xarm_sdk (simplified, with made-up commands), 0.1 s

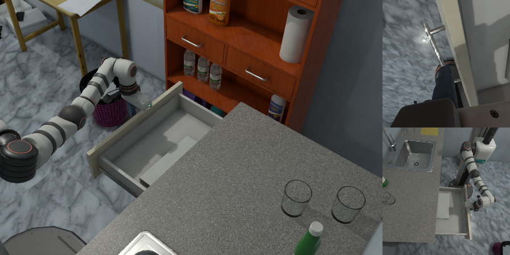R 576 -81 853, 0 -5 -100, -4 -100 5, 0. Camera -204 -977 2035, 54 42 -73, 63 -78 2
arm.set_servo_cartesian([576.0, -81.3, 852.9, 176.9, 0.0, -2.3])
arm.set_gripper_position(0)

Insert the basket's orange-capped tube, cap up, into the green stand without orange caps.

arm.set_servo_cartesian([575.6, -86.6, 852.3, 175.8, 0.1, -1.8])
